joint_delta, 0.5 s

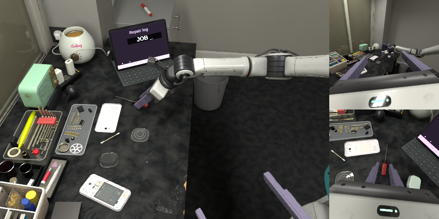R joints 40 43 -35 75 -147 61 33, 660 -442 24, 59 -18 -79, -28 -96 0, 35. L joints -4 70 -4 143 -71 19 -21, 385 87 312, 47 -88 -7, -84 -47 26, 128. Torso joints 315. Camera 481 382 819, 8 -70 -71, -99 -11 0

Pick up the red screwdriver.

R500499500499499498500465 L500499500500500500500500
